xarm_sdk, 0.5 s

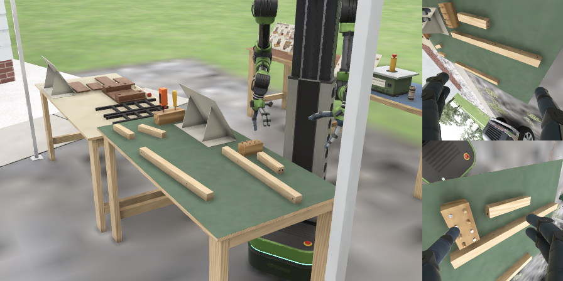R 242 -151 958, 38 34 -86, 50 71 50, 102, tips 0 -60 146, 12 59 147, -12 59 147. L 529 236 1097, 13 -70 -70, 55 64 -54, 126, tips 0 75 145, 12 -74 147, -12 -74 147. Base. Camera 2385 701 1815, -81 -44 -38, -47 88 0
right.set_servo_cartesian([242.3, -151.0, 958.4, 150.2, 5.8, 141.7])
right.set_gripper_position(688)
right.move_thumb(0.0, -60.2, 145.6)
right.move_index(11.5, 58.9, 146.7)
right.move_middle(-11.5, 59.0, 146.7)
left.set_servo_cartesian([529.1, 235.6, 1097.3, -142.3, 28.1, 159.0])
left.set_gripper_position(850)
left.move_thumb(0.0, 75.2, 145.4)
left.move_index(11.5, -74.1, 146.5)
left.move_middle(-11.5, -74.1, 146.5)
base.move(0.0, 0.0, 0.0)

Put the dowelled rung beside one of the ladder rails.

right.set_servo_cartesian([308.1, -103.0, 938.2, 161.5, 16.4, 188.3])
right.set_gripper_position(437)
right.move_thumb(0.0, -42.1, 145.8)
right.move_index(11.5, 40.8, 146.8)
right.move_middle(-11.5, 40.8, 146.8)
left.set_servo_cartesian([529.4, 235.6, 1097.1, -142.2, 28.1, 159.1])
base.move(-0.2, -0.1, 0.0)
